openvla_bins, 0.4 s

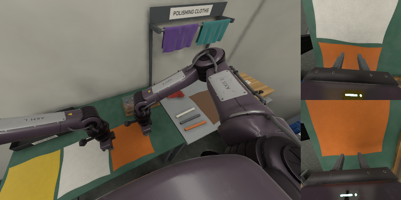R -37 197 656, 0 66 75, -38 -70 61, 42. L -230 257 602, 0 65 76, -38 -70 60, 42. Base. Camera 684, 0 -66 -76

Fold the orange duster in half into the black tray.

127 144 146 128 128 128 97 128 144 147 128 128 128 97 128 128 128
